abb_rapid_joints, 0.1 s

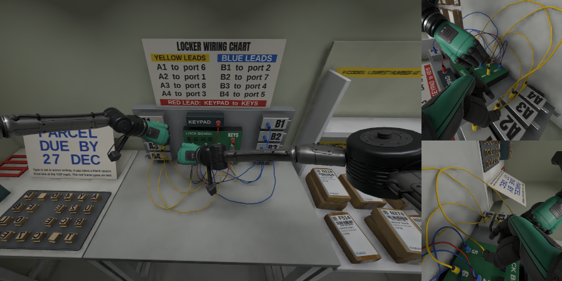R joints 84 19 -109 83 23 -22 9, 585 81 136, 74 -1 -67, 1 100 1, 14, tips 15 26 124, 15 68 125, 6 43 74, -10 41 65, -21 39 59. L joints 104 48 -121 89 93 -24 -76, 631 206 198, 76 21 -62, 5 93 37, 15, tips 15 -26 124, 15 -68 125, 6 -44 74, -10 -40 66, -21 -39 60. Torso joints 321. Base. Head 0 36. Camera 112 0 609, 78 0 -63, 0 -100 0
T_ROB_R: MoveAbsJ [83.6,18.8,-108.9,83.3,22.9,-22.2,9.4], vmax, fine, tool0;
T_ROB_R: g_MoveTo 14.4;
T_ROB_R: Set_thumb [14.7,26.0,124.2];
T_ROB_R: Set_index [15.2,67.5,125.3];
T_ROB_R: Set_middle [6.2,43.3,73.9];
T_ROB_R: Set_ring [-9.7,40.7,65.3];
T_ROB_R: Set_little [-21.2,39.4,59.2];
T_ROB_L: MoveAbsJ [104.2,47.8,-121.2,89.2,92.6,-23.5,-76.3], vmax, fine, tool0;
T_ROB_L: g_MoveTo 14.7;
T_ROB_L: Set_thumb [15.3,-26.0,124.5];
T_ROB_L: Set_index [15.3,-67.7,125.3];
T_ROB_L: Set_middle [6.2,-43.7,74.3];
T_ROB_L: Set_ring [-9.5,-39.9,65.8];
T_ROB_L: Set_little [-21.4,-38.9,59.7];
Set_torso [321.2];
Set_base [0.0,0.0,0.0];
Set_head [0.0,35.9];

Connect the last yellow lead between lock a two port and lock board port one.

T_ROB_R: MoveAbsJ [82.5,26.8,-107.2,97.7,16.2,-29.9,13.0], vmax, fine, tool0;
T_ROB_R: g_MoveTo 14.3;
T_ROB_R: Set_thumb [14.7,25.9,124.2];
T_ROB_R: Set_index [15.1,67.1,125.3];
T_ROB_R: Set_middle [6.1,43.7,73.4];
T_ROB_R: Set_ring [-9.7,40.8,65.3];
T_ROB_R: Set_little [-21.7,39.3,58.6];
T_ROB_L: MoveAbsJ [106.7,51.0,-122.9,95.2,87.4,-23.3,-70.2], vmax, fine, tool0;
T_ROB_L: g_MoveTo 14.9;
T_ROB_L: Set_thumb [15.2,-25.1,124.5];
T_ROB_L: Set_index [14.8,-68.1,125.3];
T_ROB_L: Set_middle [6.1,-44.0,74.0];
T_ROB_L: Set_ring [-9.6,-39.9,65.9];
T_ROB_L: Set_little [-21.2,-39.0,59.7];
Set_torso [322.3];
Set_head [0.1,35.9];
